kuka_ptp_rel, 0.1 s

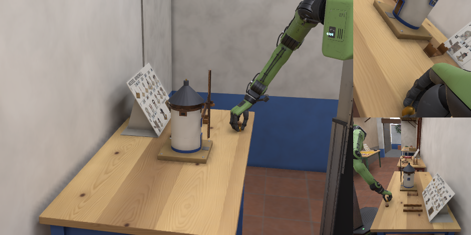R joints -48 48 64 17 56, 118 -540 817, 0 0 -100, 98 -19 0, 13, tips 15 30 125, 24 58 126, 7 58 126, -10 40 66. Torso joints 890. Base. Camera 1477 1161 1643, -48 -81 -34, -86 51 0

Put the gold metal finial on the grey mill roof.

GRIP(0.0)
SET_thumb({thumb_x 0.0, thumb_y 5.7, thumb_z -0.8})
SET_index({index_x 0.2, index_y -2.9, index_z 0.2})
SET_middle({middle_x -1.0, middle_y -2.3, middle_z -0.9})
SET_ring({ring_x 0.0, ring_y 0.0, ring_z -0.9})
